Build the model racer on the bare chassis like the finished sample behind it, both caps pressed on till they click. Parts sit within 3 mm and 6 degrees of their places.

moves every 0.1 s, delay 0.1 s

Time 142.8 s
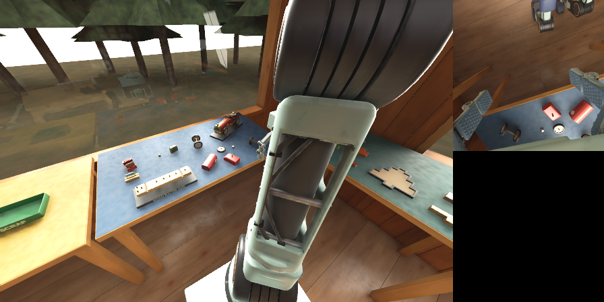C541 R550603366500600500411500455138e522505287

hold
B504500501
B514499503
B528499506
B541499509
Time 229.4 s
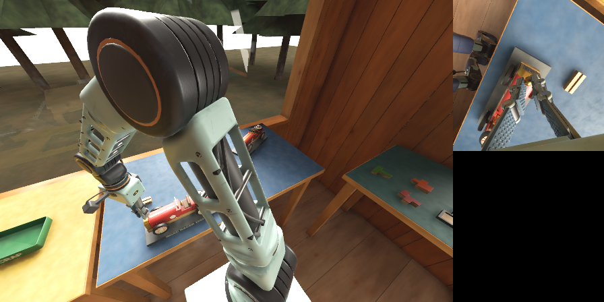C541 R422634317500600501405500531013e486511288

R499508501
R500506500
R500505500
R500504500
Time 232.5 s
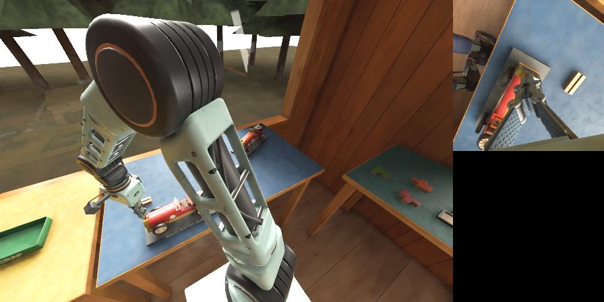C541 R421635318499600502405499531000e484511289

R500517500
hold
hold
R500504500
R501490501500500499540
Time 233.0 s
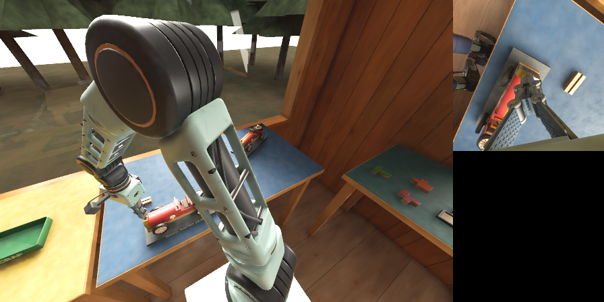C541 R421635318499600502405499531000e484511289

R507475503500500500540
R514464506500500500540
R521460511500500500540
R524460513500500500540
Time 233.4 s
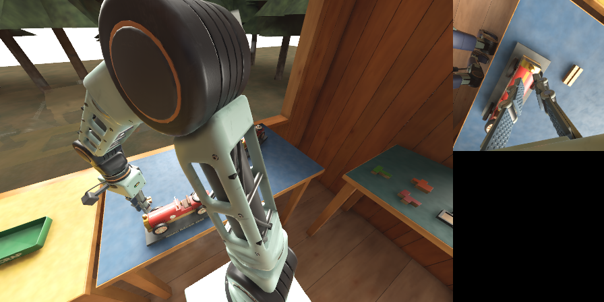C541 R427622320499600501405499531034e494507284

R523465511500500500540
R518474508500500499531
R510485505
R505493503
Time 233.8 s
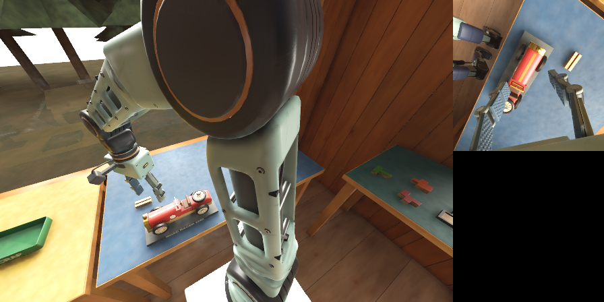C541 R435610324499600502405499530080e503505279

R502497502
hold
hold
hold
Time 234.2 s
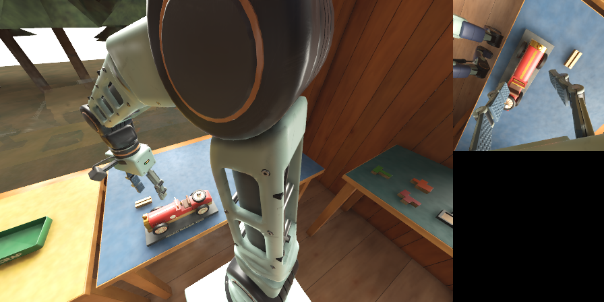C541 R435609325500600502405499531080e503504279

hold
hold
hold
hold
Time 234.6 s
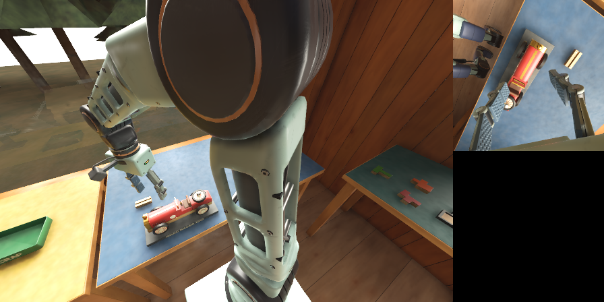C541 R435609325500600502405499531080e503505279

hold
hold
hold
hold
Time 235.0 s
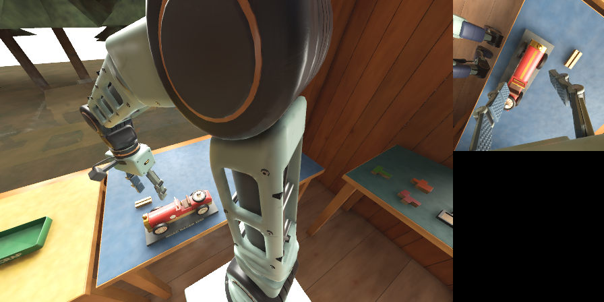C541 R435609325500600502405499531080e503505279

done
